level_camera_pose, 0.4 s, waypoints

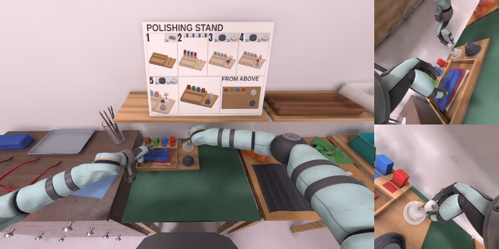R 23 554 447, -9 99 7, 0 -8 100, 25, tips 13 19 104, 18 57 105, 4 56 105. L -180 523 316, 13 97 22, -47 26 -84, 36, tips 13 -15 105, 18 -63 105, 3 -64 105. Base. Head 0 37. Camera 641, 0 70 72, 100 0 0
R506639362491599507500492600025t500500500i500500500m500500500 L455631329513597522453526416036t500500500i500500500m500500500 B500500500 E500500

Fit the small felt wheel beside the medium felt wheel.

R502639362491599508500492600010t502516496i499489497m500495498 Lt500501500
